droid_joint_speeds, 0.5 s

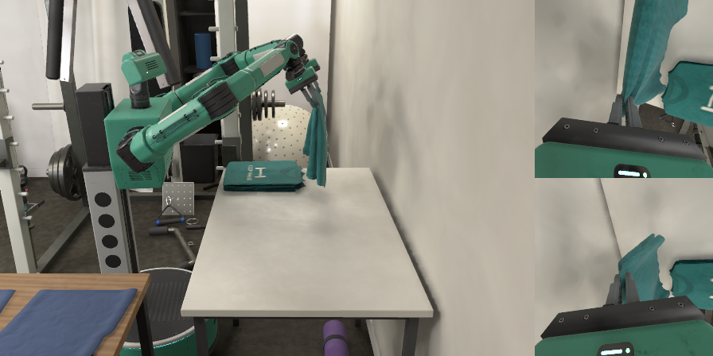R joints 126 25 -99 77 -86 88 -31, 714 -141 1222, 50 -7 -86, -85 14 -50, 8. L joints 119 17 -92 64 94 -85 -51, 755 73 1217, 48 -8 -87, -86 14 -49, 7. Torso joints 534. Base. Camera 451 -1851 1657, 5 92 -39, 100 -6 -2

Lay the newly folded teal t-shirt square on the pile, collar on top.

[-0.01, 0.00, 0.00, -0.01, 0.00, 0.00, -0.01, 0.96, -0.01, -0.01, 0.00, -0.02, 0.00, 0.00, -0.01, 0.95, 0.000, -0.157, 0.182, 0.160]
